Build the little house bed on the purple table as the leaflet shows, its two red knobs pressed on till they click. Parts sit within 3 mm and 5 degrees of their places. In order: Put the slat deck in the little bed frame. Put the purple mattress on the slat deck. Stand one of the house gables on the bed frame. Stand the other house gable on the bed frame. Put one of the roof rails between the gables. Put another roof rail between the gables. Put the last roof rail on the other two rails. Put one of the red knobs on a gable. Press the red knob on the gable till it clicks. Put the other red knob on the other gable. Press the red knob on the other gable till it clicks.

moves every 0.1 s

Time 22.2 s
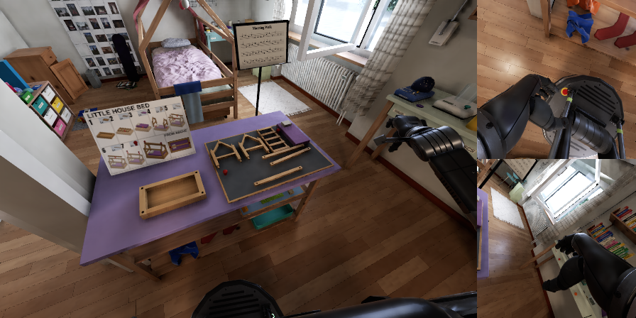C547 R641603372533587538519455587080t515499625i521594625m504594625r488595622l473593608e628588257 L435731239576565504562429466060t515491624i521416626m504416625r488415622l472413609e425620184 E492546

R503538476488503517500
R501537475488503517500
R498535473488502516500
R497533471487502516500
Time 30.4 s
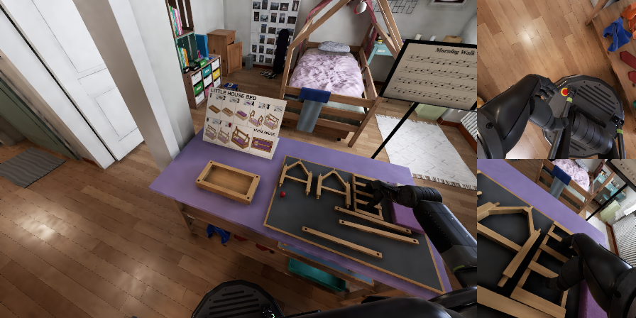C547 R639663347489599505537500593067t518506624i522581625m504594625r488582621l473593608e620603247 L435731239576565504562429466060t515491624i521416626m504416625r488415622l472413609e425620184 E492546

hold
hold
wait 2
R499490501
R499482501
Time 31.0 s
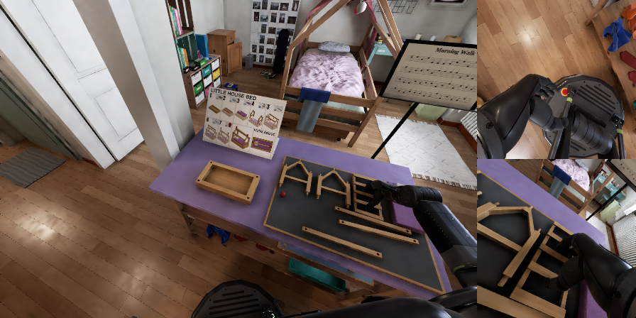C547 R639662347489599505537500593067t518505624i521581625m504594625r488581621l473593608e620602246 L435731239576565504562429466060t515491624i521416626m504416625r488415622l472413609e425620184 E492546

R500475501
R498472501
R490468502499497500500
R479467503499494500500
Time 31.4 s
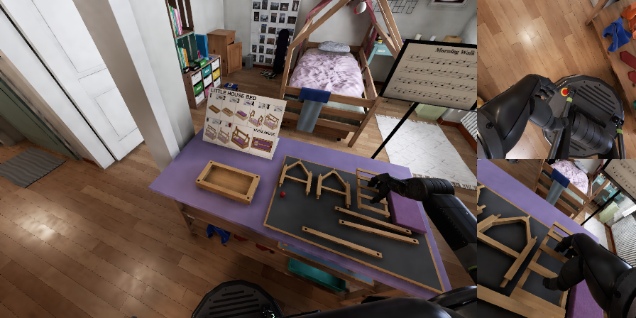C547 R637651347489599504536500593067t518505624i521581625m504594625r488581621l472594608e623598245 L435731239576565504562429466060t515491624i521416626m504416625r488415622l472413609e425620184 E492546

R463477506500489500500
R449490508500484500500
R441498510500482500500
R441498510500482500500
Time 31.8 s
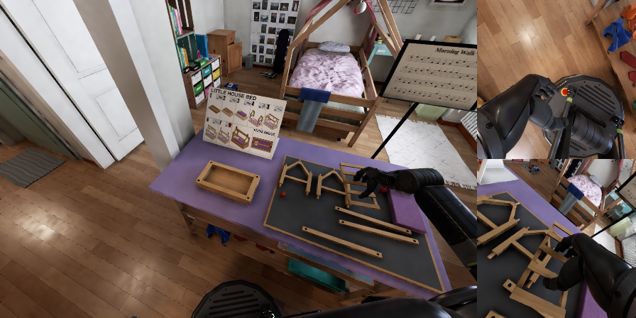C547 R620645350489599502517500598067t518505624i521581625m504594625r488581621l472594607e624597247 L435731239576565504562429466060t515491624i521416626m504416625r488415622l472413609e425620184 E492546

R441499509500481501500
R441499509500481501500
R441499509500482501500
R440498510500482500500
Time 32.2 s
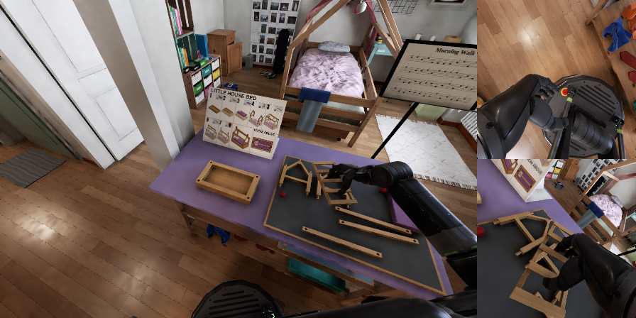C547 R596645353488599499491500600067t518505624i521581625m504594625r488581621l472594607e622600254 L435731239576565504562429466060t515491624i521416626m504416625r488415622l472413609e425620184 E492546

R441498510500482500500
R441498510500481500500
R441499509500482500500
R441499509501482501500
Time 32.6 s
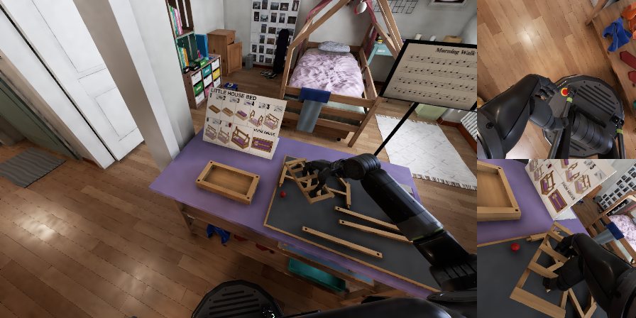C547 R572645356490599496466500594067t518505624i521581625m504594625r488581621l472594607e615604265 L435731239576565504562429466060t515491624i521416626m504416625r488415622l472413609e425620184 E492546

R442499509500482501500
R442499509500482501500
R441498509500482500500
R441499509500482500500
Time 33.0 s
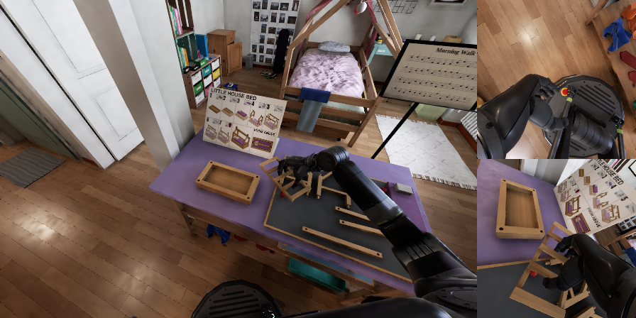C547 R549645359491599493443500582067t518505624i521580625m504594625r488581621l472595607e605608277 L435731239576565504562429466060t515491624i521416626m504416625r488415622l472413609e425620184 E492546

R441499509501482500500
R441499509500482501500
R441499509500482501500
R442499509500482500500
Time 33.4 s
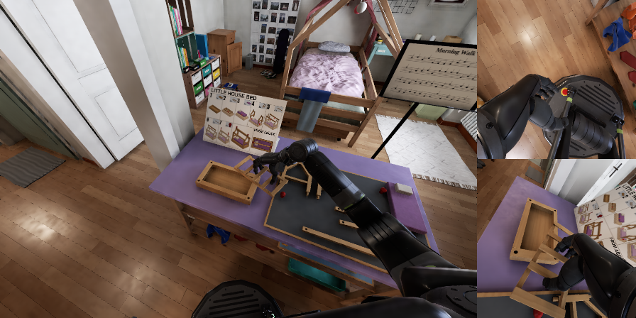C547 R526644363492599491424500565067t518505624i521580625m504594625r488581621l472595607e590610289 L435731239576565504562429466060t515491624i521416626m504416625r488415622l472413609e425620184 E492546

R441500509501482500500
R443500509501482500500
R449503508500484500500
R456507507500486501500
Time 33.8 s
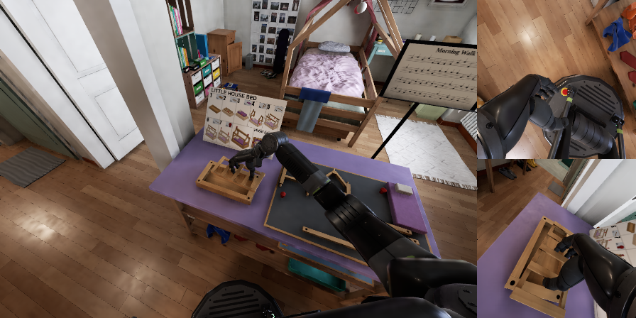C547 R503645366495599490410500544067t518505624i521580625m504594625r488581621l472595607e573607301 L435731239576565504562429466060t515491624i521416626m504416625r488415622l472413609e425620184 E492546

R473514505501492501500
R487516502501496501500
R498512501
hold
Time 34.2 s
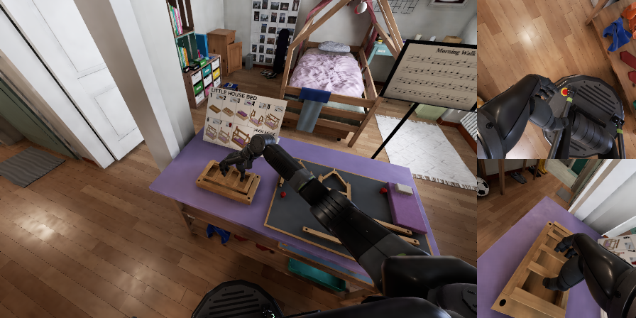C547 R495650367495599490407500537067t518505624i521580625m504594625r488581621l472595607e565607303 L435731239576564504562429466060t515491624i521416626m504416625r488415622l472413609e425620184 E492546

hold
hold
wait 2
R502500500
hold
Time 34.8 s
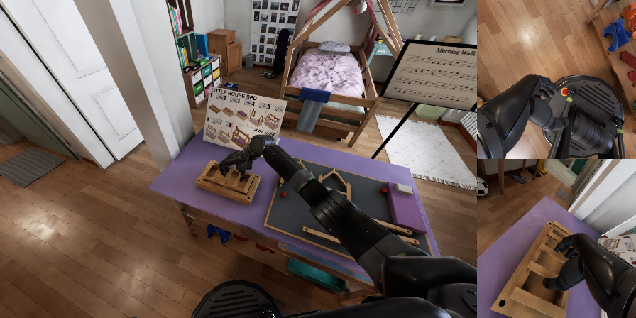C547 R495651367495599490407499537067t518505624i521580625m504594625r488581621l472595607e565607303 L435731239576564504562429466060t515491624i521416626m504416625r488415622l472413609e425620184 E492546

R502500500
hold
hold
hold
R499504503499499500500
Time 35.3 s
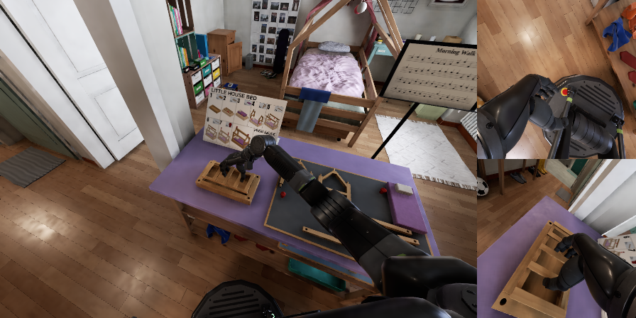C547 R496651367495599490407499537067t518505624i521580625m504594625r488581621l472595607e566607302 L435731239576565504562429466060t515491624i521416626m504416625r488415622l472413609e425620184 E492546

R498508505498498500500
R498509504
R500506503
hold
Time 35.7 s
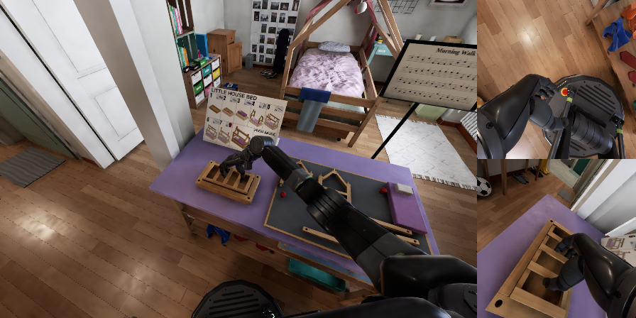C547 R495654368496599488406500535067t518505624i521580625m504594625r488581621l472595607e563606303 L435731239576564504562429466060t515491624i521416626m504416625r488415622l472413609e425620184 E492546

hold
hold
R500500500
hold
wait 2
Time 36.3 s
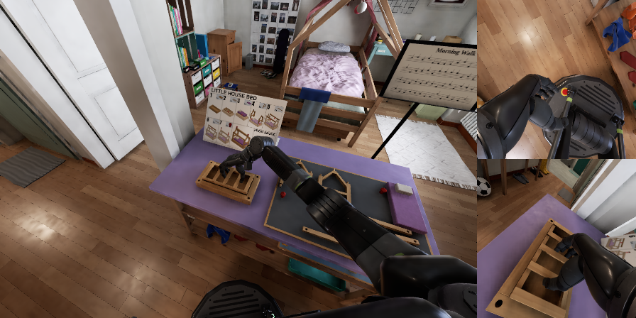C547 R495654368495599488406500535067t518505624i521580625m504594625r488581621l472595607e563606303 L435731239576564504562429466060t515491624i521416626m504416625r488415622l472413609e425620184 E492546

R500501501
R500503501
R500505501
R500505501
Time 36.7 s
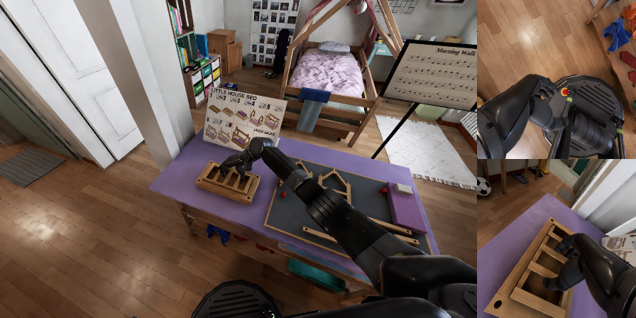C547 R495656368495599488407500536067t518505624i521580625m504594625r488581621l472595607e562606303 L435731239576565504562429466060t515491624i521416626m504416625r488415622l472413609e425620184 E492546

R500505501
R501504500
R501503500
hold
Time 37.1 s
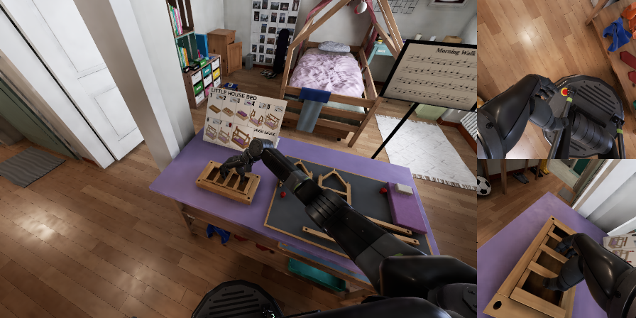C547 R495657368495599488406500535067t518505624i521580625m504594625r488581621l472595607e562607303 L435731239576565504562429466060t515491624i521416626m504416625r488415622l472413609e425620184 E492546

hold
hold
R500503501
R501507500
R501510500
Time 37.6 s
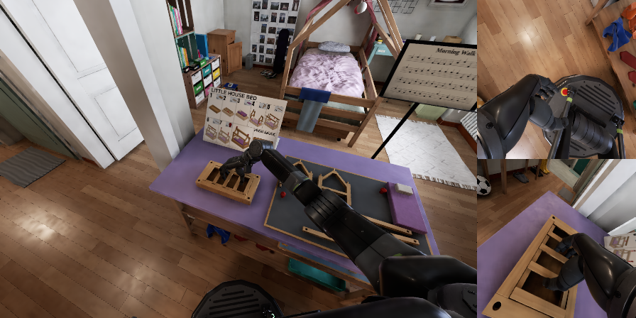C547 R495659368495599488406500535067t518505624i521580625m504594625r488581621l472595607e561607303 L435731239576564504562429466060t515491624i521416626m504416625r488415622l472413609e425620184 E492546

R501509500
R500506501
hold
Ri500498500r500503501
Ri500497500r500505501
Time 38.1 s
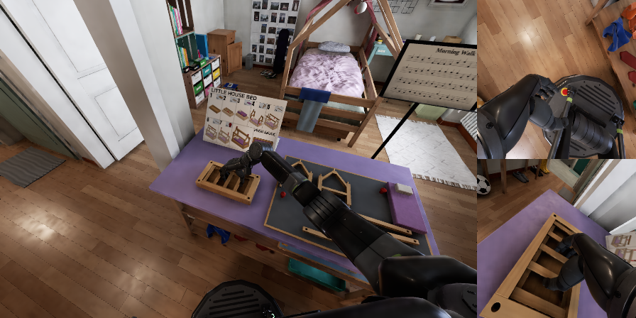C547 R495661368495599488406500535067t518505624i521581625m504594625r488582621l472595607e560607303 L435731239576565504562429466060t515491624i521416626m504416625r488415622l472413609e425620184 E492546

Ri500494500r500507501
Rt498486499i500510500m500499500r500513500
Rt497481498i500515499r500510499
Rt497480498i499516498m499498500r500506499
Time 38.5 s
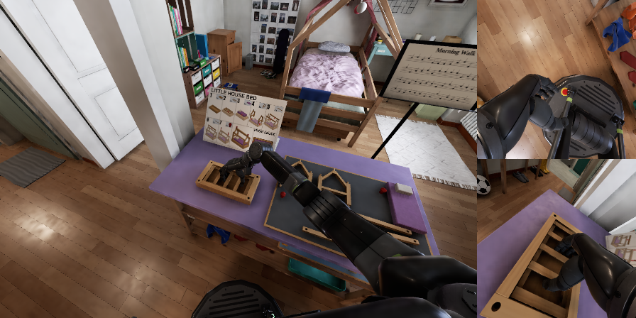C547 R495661368495599488406500535080t516497624i521590626m504594625r487594622l472595607e560607303 L435731239576565504562429466060t515491624i521416626m504416625r488415622l472413609e425620184 E492546

Rt499493499i500509499r500501499
Rt500504500i500500501
Rt501509501i500496501
Rm500500501
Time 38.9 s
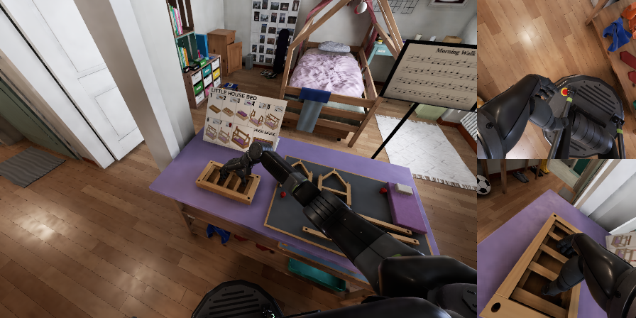C547 R495661368495599488406500535087t515493623i521597625m504594625r487595621l472595607e561607303 L435731239576564504562429466060t515491624i521416626m504416625r488415622l472413609e425620184 E492546

Rm501500500
hold
Rm501501500
Rm501501500
hold
Rm500501500
R500499500
R501491500m499500500
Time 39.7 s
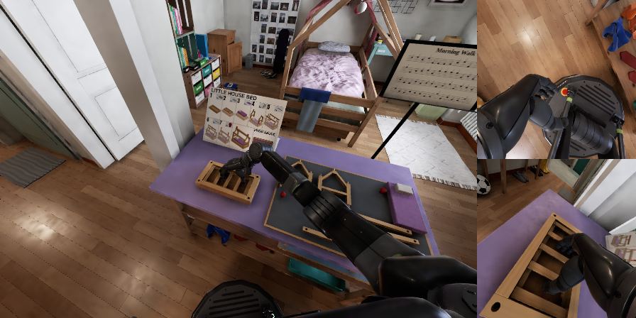C547 R495661368495599488407500536083t516496624i521595625m505595625r487595621l472595607e561607303 L435731239576565504562429466060t515491624i521416626m504416625r488415622l472413609e425620184 E492546

R503482500500501500500t500501500
R512474499500506500500r500500501
R524474497500511500500t500502501
R534481496500516500500
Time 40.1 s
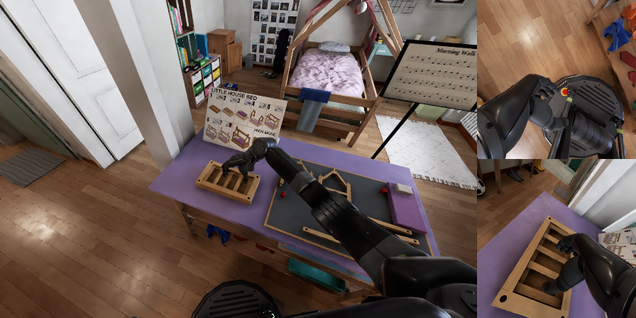C547 R500653367495599489409500542082t516497624i521595625m504594625r487596622l472595607e568608301 L435732239576564504562429466060t515491624i521416626m504416625r488415622l472413609e426620184 E492546

R539489495500519500500
R540496494499520500500
R540497495499520500500
R540497495499520499500
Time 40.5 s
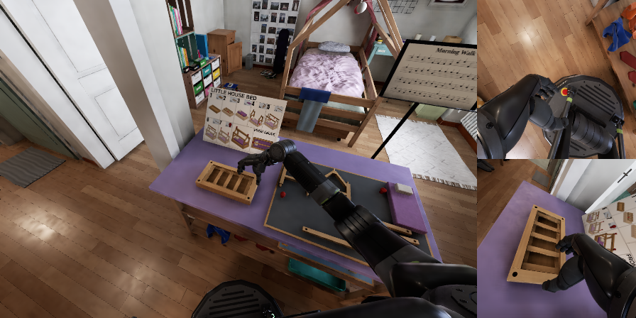C547 R515650365492599490424500565081t516498625i521595625m504594625r487595622l472595607e582612293 L435731239576565504562429466060t515491624i521416626m504416625r488415622l472413609e425620184 E492546

R541497494499520499500
R540497494499520499500
R540497495499520499500
R540497495500520499500
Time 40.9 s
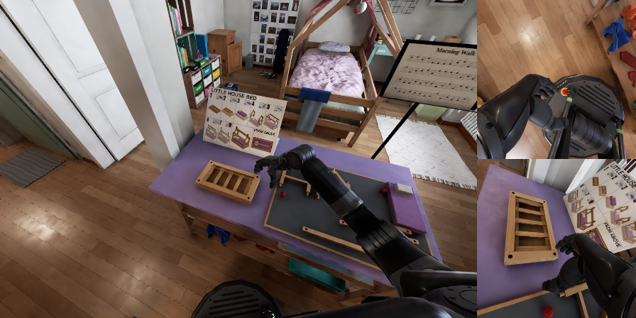C547 R531648363490599492446501584081t516498625i521595625m504594625r487595622l472595607e593613284 L435731239576565504562429466060t515491624i521416626m504416625r488415622l472413609e425620184 E492546

R540497494500520499500
R540497494499520499500
R540496495499520499500
R540496495499520499500
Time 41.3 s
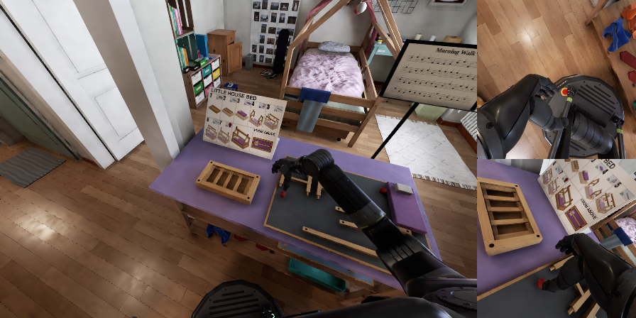C547 R547647360489599495472502596081t516499625i521595625m504594625r487595622l472595607e601613275 L435731239576565504562429466060t515491624i521416626m504416625r488415622l472413609e425620184 E492546

R539497495500520499500
R540497495500520499500
R539497495500520499500
R539496495499520499500
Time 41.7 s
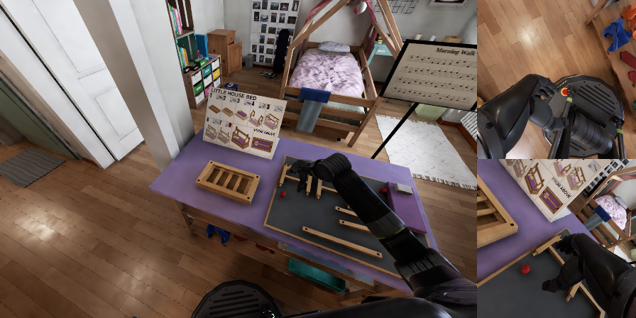C547 R563645358489599498499502600081t516499625i521595625m504594625r487595622l472595607e607612267 L435731239576565504562429466060t515491624i521416626m504416625r488415622l472413609e425620184 E492546

R540497494499520500500
R539496494499520499500
R539497494499520499500
R539496495499520499500
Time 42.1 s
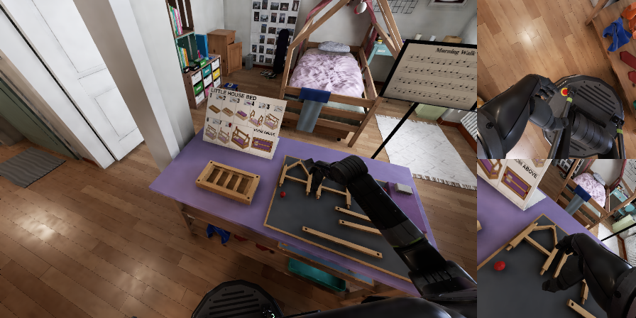C547 R580644355489599500528503596081t516499625i521595625m504594625r487595622l472595607e610611261 L435731239576565504562429466060t515491624i521416626m504416625r488415622l472413609e425620184 E492546

R539497495500520499500
R539496495500520499500
R538496495499520499500
R538496495499520499500
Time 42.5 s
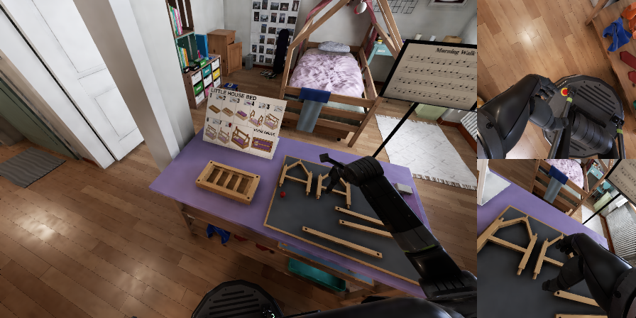C547 R596643353490599503554503584081t516499625i521595625m504594625r487595622l472595607e612610258 L435731239576565504562429466060t515491624i521416626m504416625r488415622l472413609e425620184 E492546

R539497495499520499500
R539497494499520499500
R539496494499520499500
R539496495500520499500
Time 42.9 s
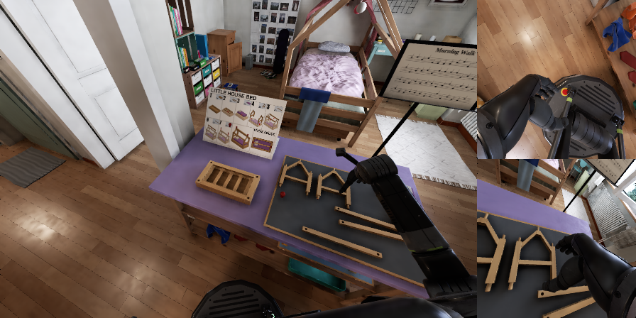C547 R612641350492600505575503566081t516499625i521595625m504594625r487595622l472595607e613610256 L435731239576565504562429466060t515491624i521416626m504416625r488415622l472413609e425620184 E492546

R539496495500520499500
R538496495499520499500
R538496495499520499500
R538496495499520498500e504494506
